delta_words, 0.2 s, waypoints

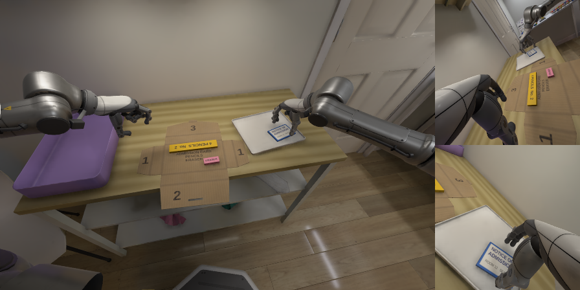R 264 483 532, 0 100 2, -46 -2 89, 72, tips 11 6 134, 25 93 136, 7 96 135, -11 43 71. L -260 403 430, 13 99 11, -74 17 -66, 31, tips 14 -18 123, 17 -83 124, 7 -47 80, -11 -44 71. Base. Head 7 48. Camera 528, 0 75 66, 100 0 0

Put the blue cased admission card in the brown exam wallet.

R right 4 down 2 away 2 tipaway 0 open 4t499499500i500504500m500502500r500500499 L right 0 tipaway 0 open 1t500500500i500500500m501500500r499500500 B500500500 E500500
